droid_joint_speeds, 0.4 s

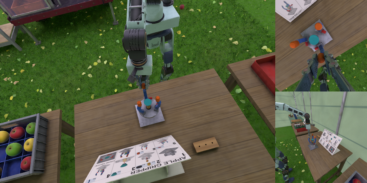R joints 25 37 6 76 -4 67 1, 569 -211 1110, 0 1 -100, -35 -94 -1, 19. Torso joints 452. Base. Camera 958 -258 1725, -51 2 -86, 23 96 -12

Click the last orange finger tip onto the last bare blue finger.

[0.00, 0.01, 0.00, 0.01, 0.00, -0.01, 0.00, 1.00, 0.000, 0.000, 0.000, 0.000]
